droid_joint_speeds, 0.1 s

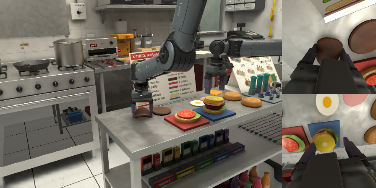R joints -15 7 -25 110 -10 -93 33, 298 -106 917, 0 0 -100, 5 -100 0, 94. L joints 7 7 -6 70 -30 -74 4, 439 232 813, 0 0 -100, -50 -86 0, 75. Torso joints 630. Base. Camera -453 735 1246, 83 -46 -30, -50 -87 -3

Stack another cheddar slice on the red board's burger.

[0.16, -0.29, 0.71, -0.20, -0.22, -0.03, -0.73, 0.43, -0.19, -0.13, 0.21, 0.51, -0.19, -0.38, 0.06, 0.21, 0.000, 0.000, 0.000, 0.00]
